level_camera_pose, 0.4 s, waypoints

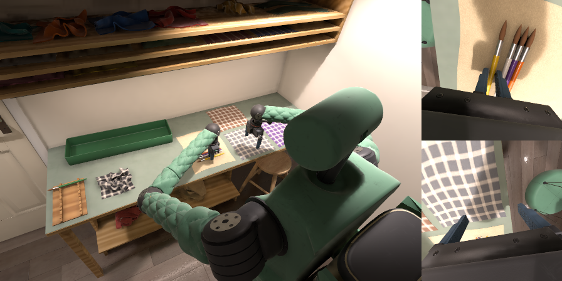R 293 937 1031, 0 100 -1, 44 0 -90, 110. L 45 1031 974, 0 100 0, -44 0 90, 17. Base. Camera 1045, 3 68 74, 100 -4 0
R573734508500600499544500410110 L511758493500600500456500590017 B500500500

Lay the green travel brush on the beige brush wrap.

L511755493
